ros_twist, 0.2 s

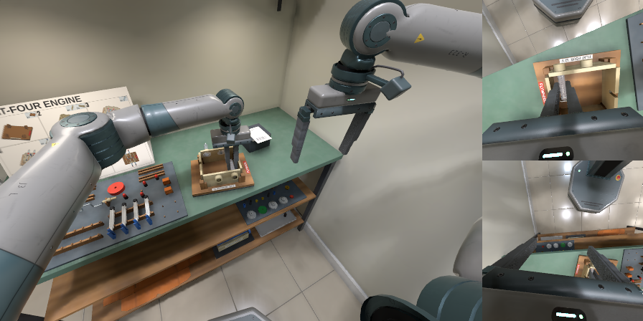R 431 -296 272, 0 0 -100, 0 100 0, 128. L 633 -101 71, 0 0 -100, 0 100 0, 16. Base. Head -13 43. Camera 137 -21 574, 71 -17 -69, -23 -97 0

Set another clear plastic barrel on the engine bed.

right_twist: {linear: {x: 0.000, y: 0.000, z: 0.000}, angular: {x: 0.00, y: 0.00, z: 0.00}}
right_gripper: {position: 0.128}
left_twist: {linear: {x: -0.075, y: 0.004, z: -0.004}, angular: {x: 0.01, y: 0.03, z: 0.00}}
left_gripper: {position: 0.000}
cmd_vel: {linear: {x: 0.000, y: 0.000}, angular: {z: 0.00}}
head: {pan: 0.00, tilt: 0.00}
